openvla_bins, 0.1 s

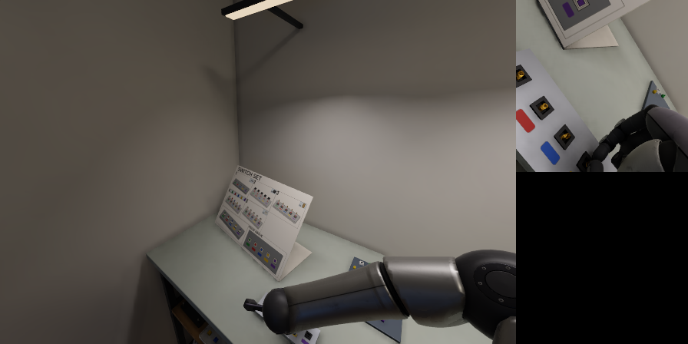R 103 395 483, 7 95 31, 61 -29 74, 0, tips 15 30 90, 16 43 92, 5 36 61, -8 34 54. Base. Camera 562, 0 -93 -36

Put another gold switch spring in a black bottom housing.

128 126 127 128 128 127 1 128 128 128 128 128 128 128 128 128 128 128 128 128 128 128
